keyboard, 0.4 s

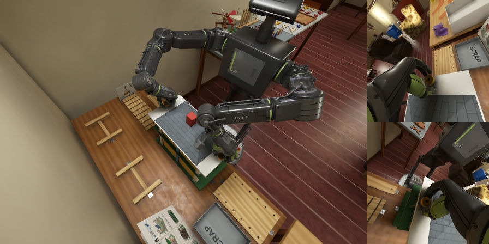R -63 637 559, -1 100 -2, 86 2 51, 35, tips 15 22 125, 24 72 125, 7 72 125, -10 40 66, -22 39 59. L 182 638 276, 0 100 0, -89 0 46, 35, tips 15 -22 124, 24 -72 125, 6 -72 125, -10 -40 66, -21 -39 60. Base. Camera 939, 3 82 57, 100 -4 0

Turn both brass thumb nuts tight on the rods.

R> a1 i1 e1 x24 thumb 0 13 0 index 0 -13 1 middle 0 -12 0 L> r1 e1 x22 thumb 0 -12 0 index 0 13 0 middle 0 13 0
